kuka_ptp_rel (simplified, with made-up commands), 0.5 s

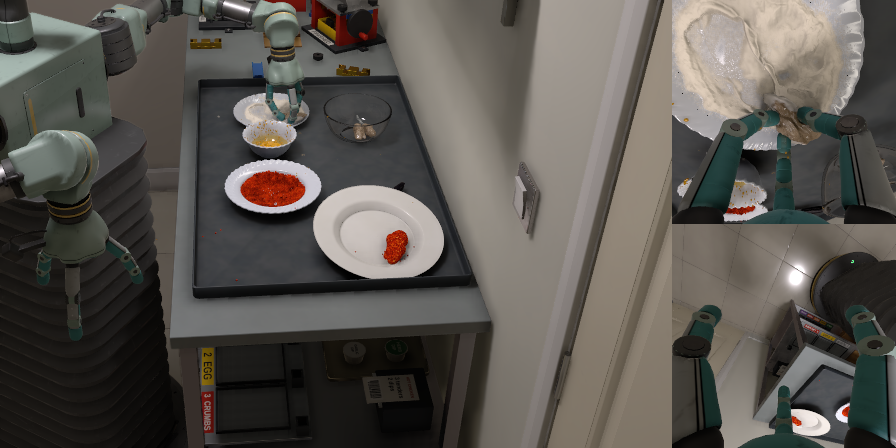R joints 112 61 -93 113 -118 125 69, 416 -320 229, 0 0 -100, -50 86 0, 142, tips 0 -82 147, 71 41 147, -71 41 147. L joints 100 112 -108 101 -118 90 42, 226 632 26, 12 -5 -99, 17 99 -3, 25, tips 0 26 147, 12 -7 147, -18 -11 146. Torso joints 387. Base. Camera 1189 -1067 1108, -35 73 -59, 89 46 3

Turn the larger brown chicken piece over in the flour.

R: PTP_REL {A1 1.02, A2 -0.30, A3 -0.08, A4 -0.56, A5 0.14, A6 1.00, A7 -0.74}
L: PTP_REL {A1 0.47, A2 0.27, A3 1.37, A4 1.07, A5 -1.29, A6 1.67, A7 1.23}
L: GRIP(8.7)
L: SET_index({index_x -0.1, index_y 0.1, index_z -1.0})
SET_torso({t1 -7.1})
